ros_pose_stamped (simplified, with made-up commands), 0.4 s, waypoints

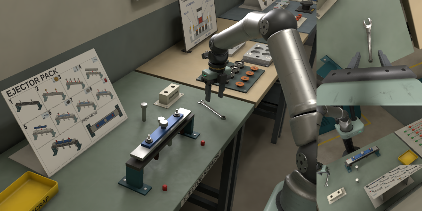R 494 -412 71, 0 0 -100, -47 -88 0, 54. Camera 11 841 795, 44 -74 -50, -86 -52 1
pose: {position: {x: 0.4941, y: -0.4120, z: 0.0706}, orientation: {x: -0.970, y: 0.242, z: 0.002, w: 0.000}}
gripper: {position: 0.0540}

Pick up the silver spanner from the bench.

pose: {position: {x: 0.4960, y: -0.4160, z: 0.0708}, orientation: {x: -0.970, y: 0.243, z: 0.001, w: -0.001}}
